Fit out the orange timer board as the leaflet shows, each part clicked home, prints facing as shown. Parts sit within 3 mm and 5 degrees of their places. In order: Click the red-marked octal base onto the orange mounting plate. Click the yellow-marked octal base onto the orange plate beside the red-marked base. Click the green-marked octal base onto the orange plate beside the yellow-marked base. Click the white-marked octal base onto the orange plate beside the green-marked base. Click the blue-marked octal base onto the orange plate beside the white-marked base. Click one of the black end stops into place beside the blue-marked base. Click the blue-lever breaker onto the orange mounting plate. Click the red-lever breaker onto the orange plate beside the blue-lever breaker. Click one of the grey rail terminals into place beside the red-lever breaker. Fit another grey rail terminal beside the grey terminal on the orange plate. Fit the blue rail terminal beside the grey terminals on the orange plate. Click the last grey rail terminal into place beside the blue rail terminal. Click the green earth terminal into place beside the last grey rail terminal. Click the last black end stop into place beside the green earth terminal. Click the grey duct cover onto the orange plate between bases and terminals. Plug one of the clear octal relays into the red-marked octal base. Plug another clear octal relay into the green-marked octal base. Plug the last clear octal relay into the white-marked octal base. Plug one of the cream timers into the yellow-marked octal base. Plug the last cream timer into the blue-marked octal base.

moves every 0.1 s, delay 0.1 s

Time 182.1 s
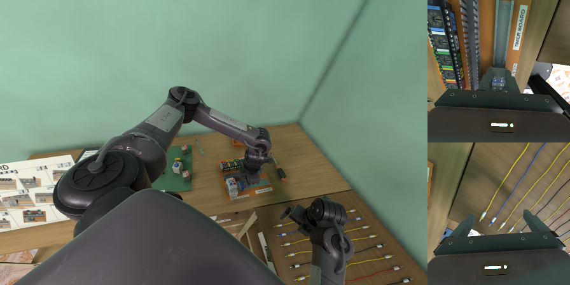C548 R587666279500600500572500431110e546627199 L543665329500600500520500402029e479563343 E543548

L499504499
L500504499
L500505498
L500506499
L499507499
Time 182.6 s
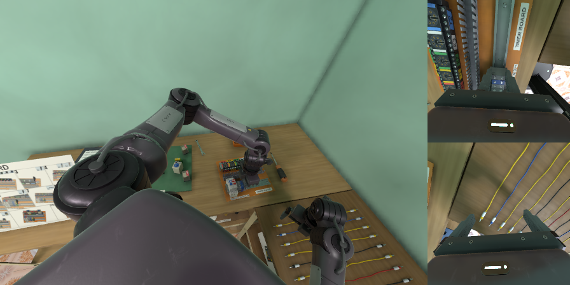C548 R587666279500600500572500431110e546627199 L543668328500600500520500402029e480564342 E543548

L499512499
L499517499
L499518499
L499518500
hold
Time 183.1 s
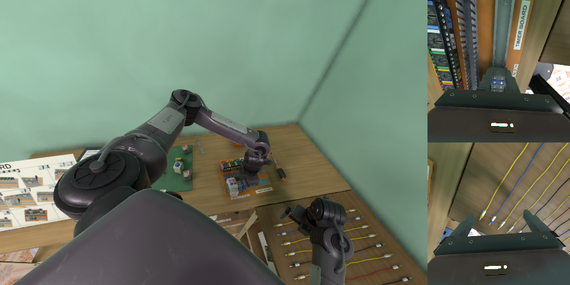C548 R588666280500600500572500431110e548627201 L544668330500600500520500402029e482565344 E543548

hold
hold
L500516500
L500507500
L500498500
L500496500
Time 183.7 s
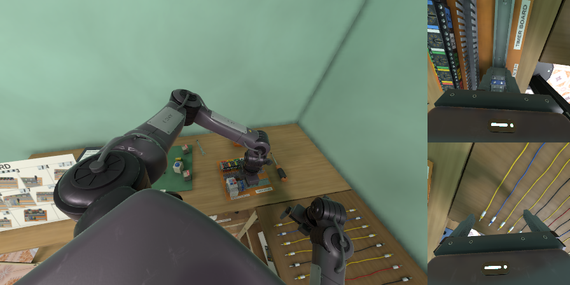C548 R587666279500600500572500431110e547627200 L543668329500600500520500402029e480564343 E543548

hold
hold
hold
L501496500500500500514
hold
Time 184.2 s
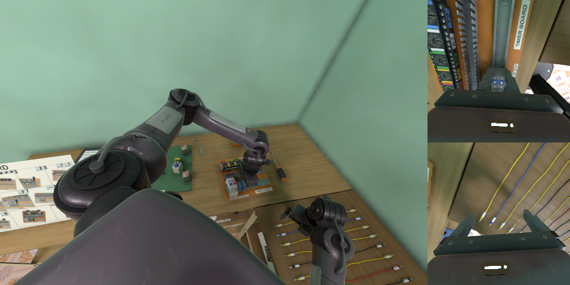C548 R587666279500600500572500431110e546627199 L543668328500600500520500402029e479564342 E543548

hold
hold
hold
L499498499500500500500
L500498498
L501487499
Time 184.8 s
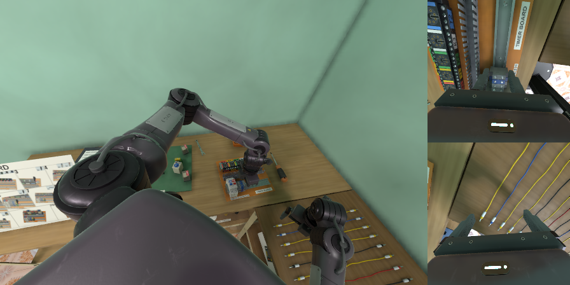C548 R587666279500600500572500431110e546627199 L543667329500600500520500402043e479564343 E543548

L501475500500499500500
L491467504500494500500
L478466508500488500500e474482505
L463479513500482500500
L453493517500479500500
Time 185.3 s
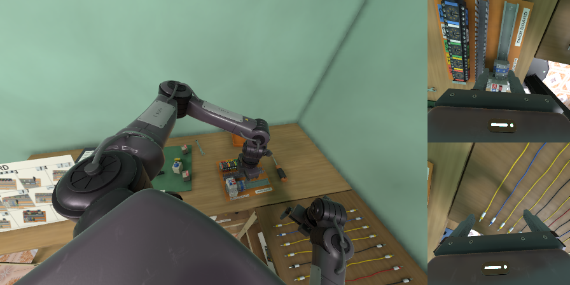C548 R586666279500600500572500431110e546627199 L537653332500600500532500405043e467556345 E543548

L449500518500477500500
L449500518500477501500
L449500517500477501500
L450499517500477500500
L450499517500477500500
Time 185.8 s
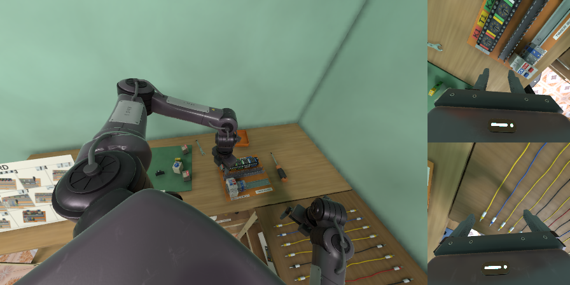C548 R587666279500600500572500431110e547627199 L510652342500600500569500428043e438556340 E543548

L450499517500477500500
L450500518500477501500
L450500518500477501500
L450499518500477500500
L450499517500478500500
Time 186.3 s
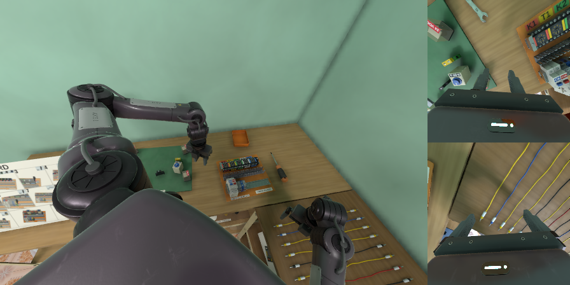C548 R587666279500600500572500431110e547627199 L482652353500600500594500465043e417554327 E543548

L449499517500477501500
L451499517501478501500
L460500514501482500500
L470502510500486500500e492501490
L482503506500491500500e496503495
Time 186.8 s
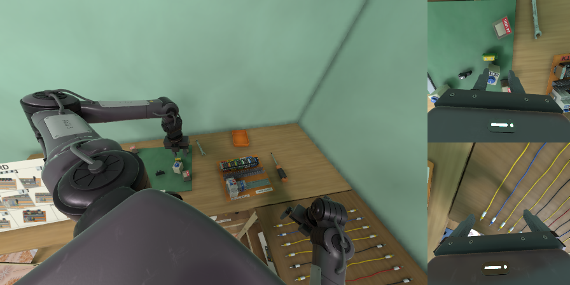C548 R587666279500600500572500431110e547627199 L456653363500600500600500505043e408552317 E543548

Re502498500 L491504502500495500500
Le502500502
L500501499501499501500
hold
L500499498500500500500
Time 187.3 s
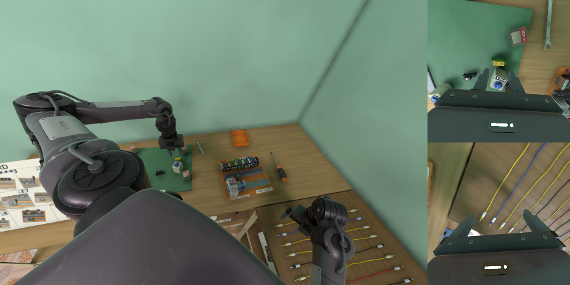C548 R587665279500600500572500431110e547627199 L454654364500600500599500511043e407552317 E543548

hold
hold
L499509499
L499520499
L500526499
L501525499500501500500
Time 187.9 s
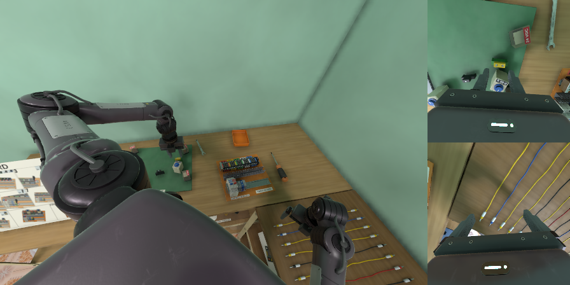C548 R587665279500600500572500431110e547627199 L454661364500600500599500510043e409553319 E543548

L500517498
L500509498
hold
L500500499
hold
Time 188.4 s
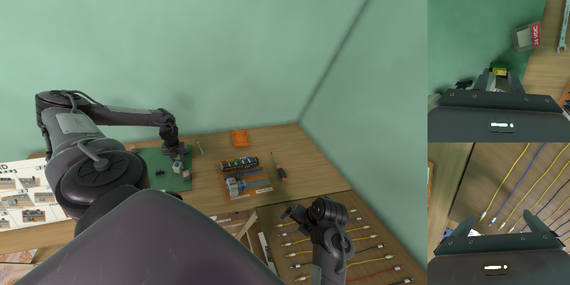C548 R587665279500600500572500431110e547627199 L454667364500600500600500510043e411554321 E543548

hold
hold
L500499498501500500460
L500499498501500500460
L500499499500500500460
L500499499
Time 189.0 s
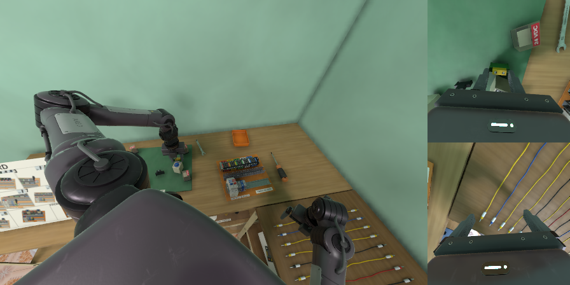C548 R587665279500600500572500431110e547627199 L454667364500600500600500510043e411554321 E543548

hold
L500499499500500500468
hold
hold
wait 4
L500487498
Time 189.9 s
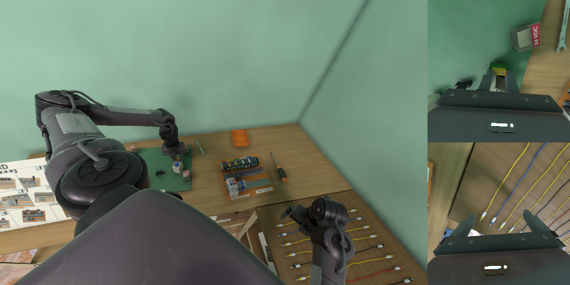C548 R587665279500600500572500431110e547627199 L454667364500600500600500510029e411554321 E543548

L500474498
L500461498
L503453498500499500500
L515458493500492500500
L530470488500484500500
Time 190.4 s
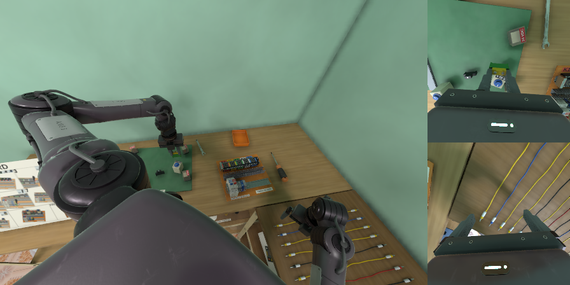C548 R587665279500600500572500431110e548627199 L458646362500600501598500518029e406551316 E543548

L541484485499479500500
L547494483499477500500
L549499482500476500500
L548500482500475500500e527502527
Re501497500 L548499481500475500500e532499528
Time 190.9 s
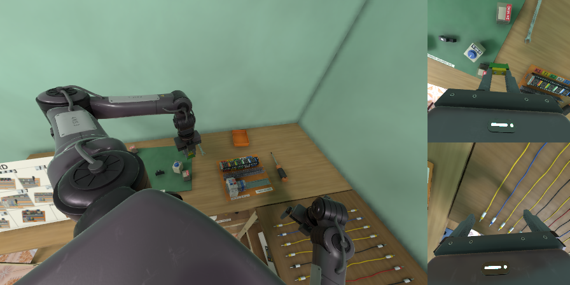C548 R587666279500600500572500431110e547627199 L481644354500600500583500555029e416554326 E543548

L548499481500476500500e535498527
L548498482500476500500
L548499481500476500500
L548499482500475500500
L548499482500475499500e547500519
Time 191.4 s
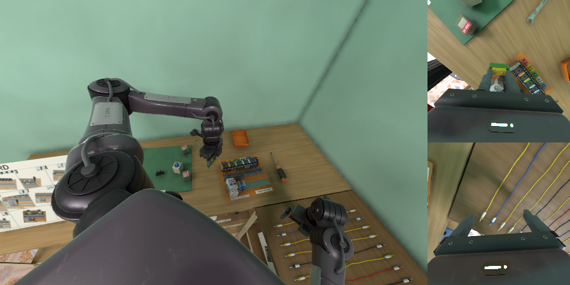C548 R587666279500600500572500431110e547627199 L507645344499600500550500586029e438554340 E543548

L549499481500476499500e549493516
L548499481500476500500e552490513
L547499481500475500500e552492508
L548499482500475500500e552494504
L547502482500476500500e552497500
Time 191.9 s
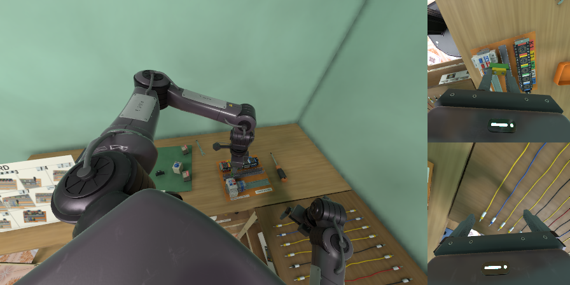C548 R587667279500600500572500431110e547627199 L533645335500600500506500600029e466551345 E543548

L544507483501477500500e549503497
L531522488501484499500e535514495
L516538493500491499500e524522495
Re500501503 L504539497
L500530499
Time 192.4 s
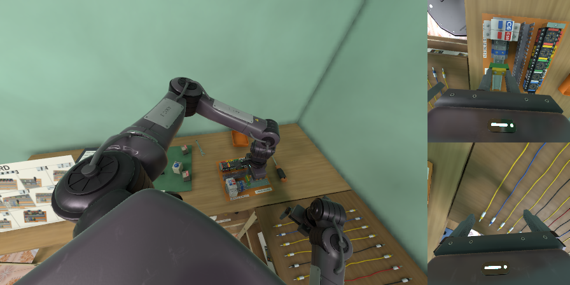C548 R586666279500600500572500431110e547626199 L547660329500600500480500598029e482557343 E543548

L498519500
L499509500
L499504498
hold
L500500499
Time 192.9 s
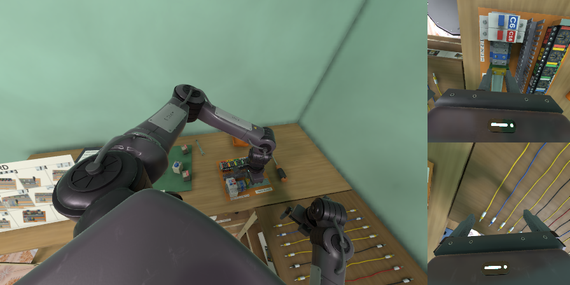C548 R587666279500600500572500431110e546627199 L547664329500600500481500598029e483561342 E543548

hold
hold
hold
L497499498
L495501498
L496503499
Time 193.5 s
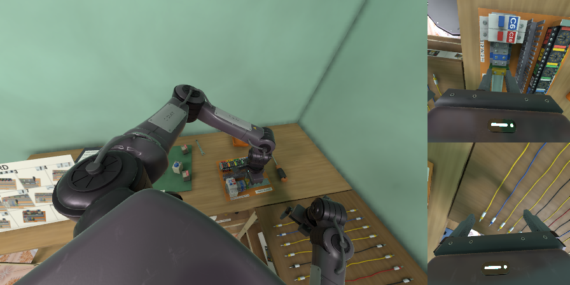C548 R587666279500600500572500431110e546627199 L547665329500600500481500598029e482561342 E543548

L498504499
L499504499
L500505499
L500506499
L500507499
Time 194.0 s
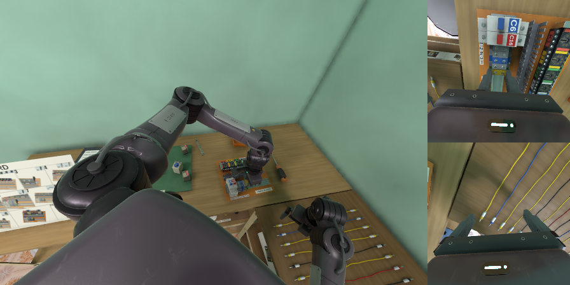C548 R587666279500600500572500431110e547627199 L546668329500600500480500598029e483563342 E543548

L500511499
L499515499
L499515499
hold
hold
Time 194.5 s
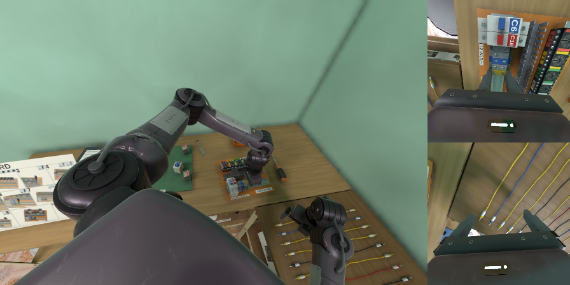C548 R587666280500600500572500431110e548627201 L547668330500600500480500598029e484563343 E543548

L499514499
L499506499
L499498499
L499496499
hold
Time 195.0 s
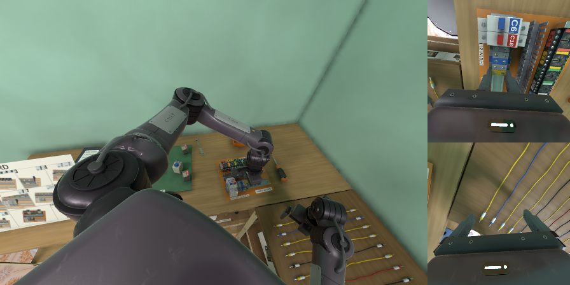C548 R587666279500600500572500431110e546627199 L546668329500600500480500598029e482563342 E543548

hold
hold
L500496499500500500511
hold
hold
hold
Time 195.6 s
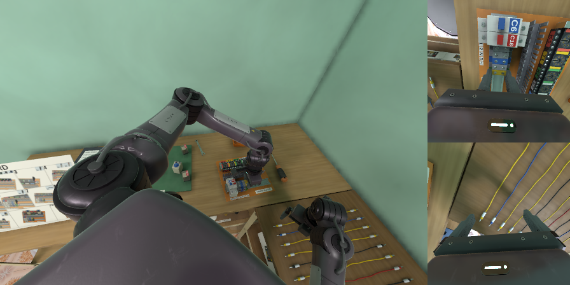C548 R586666279500600500572500431110e546627199 L546668329500600500480500598029e482563342 E543548

hold
hold
L499498499
L500487500
L500475500
